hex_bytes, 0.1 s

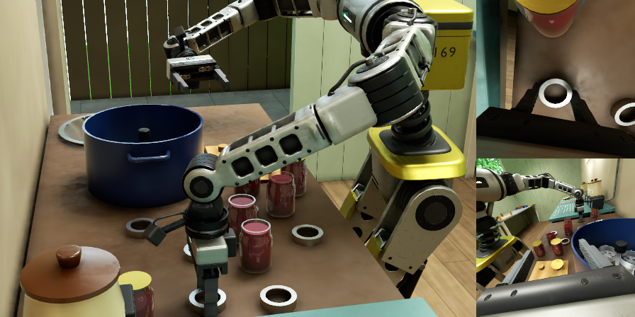R -75 445 1523, 38 17 -91, -92 0 -39, 88. L -49 621 926, 0 100 0, -21 0 98, 58. Base. Camera 637, 0 38 92, 100 0 0

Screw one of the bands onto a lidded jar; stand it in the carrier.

8008008008008008003248028037F1800800800892800800800
